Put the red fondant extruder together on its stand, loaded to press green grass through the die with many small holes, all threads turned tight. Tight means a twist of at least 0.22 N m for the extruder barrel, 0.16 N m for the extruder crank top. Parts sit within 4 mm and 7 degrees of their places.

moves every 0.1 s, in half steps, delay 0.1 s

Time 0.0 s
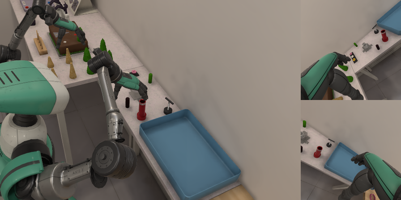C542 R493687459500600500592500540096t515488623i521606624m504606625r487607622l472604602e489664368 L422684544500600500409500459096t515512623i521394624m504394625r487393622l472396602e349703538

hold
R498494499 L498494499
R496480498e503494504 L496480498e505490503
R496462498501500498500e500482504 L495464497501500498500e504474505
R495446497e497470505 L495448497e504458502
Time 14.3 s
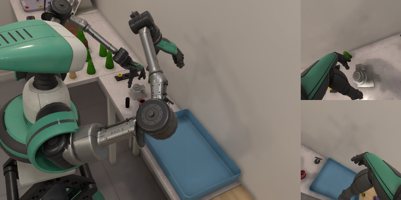C542 R525659475500600500592500540096t515488623i521606624m504606625r487607622l472604602e516641386 L501740553500600499434500425096t516510624i522396625m506402627r490459566l478461560e411651555

Lt499503499m501492498
Lm500497499
R499508493500498500500 L503494490500498500500t500494501i501509501m500506500
R500526482500492500500 L507486470502494501500t500487501i500515501m500512500
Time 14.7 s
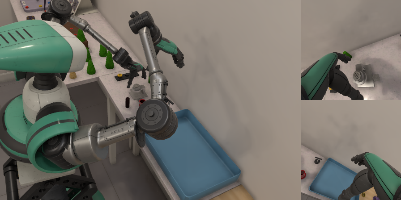C542 R525659475500600500591500540096t515488623i521606624m504606625r487607622l472604602e516641385 L501740552500600499434500425096t515510623i524397625m506396625r490459566l478461560e412651555

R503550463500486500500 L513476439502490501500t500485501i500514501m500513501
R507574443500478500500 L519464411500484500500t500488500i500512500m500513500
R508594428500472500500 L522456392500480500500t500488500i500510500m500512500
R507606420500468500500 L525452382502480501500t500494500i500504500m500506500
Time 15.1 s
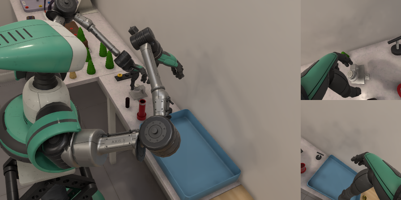C542 R525671467500600500586500551096t515488623i521606624m504606625r487607622l472604602e518647376 L503735539500600500441500419067t515495624i524414625m506411625r490459566l478461560e418647553

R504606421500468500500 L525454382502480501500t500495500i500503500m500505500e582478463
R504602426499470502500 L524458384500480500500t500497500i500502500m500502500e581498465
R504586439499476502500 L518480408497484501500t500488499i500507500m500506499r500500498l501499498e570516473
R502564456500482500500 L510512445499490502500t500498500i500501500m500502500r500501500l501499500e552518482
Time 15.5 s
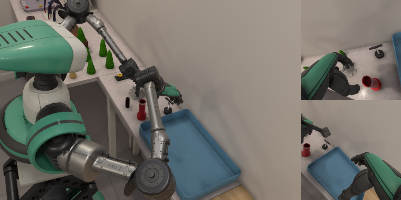C542 R526692451500600500573500568096t515488623i521606624m504606625r487607622l472604602e516662353 L508726515500600501453501412054t515488624i523419625m506418625r490459566l478461559e435642545

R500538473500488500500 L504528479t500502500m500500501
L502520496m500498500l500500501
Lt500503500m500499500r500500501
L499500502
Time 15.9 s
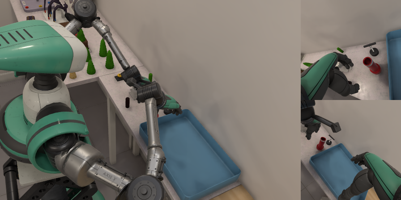C542 R526699446500600500568500573096t515488623i521606624m504606625r487607622l472604602e511668344 L509730510500600500456500410053t515487624i524419625m506419625r490460566l479461559e443645542

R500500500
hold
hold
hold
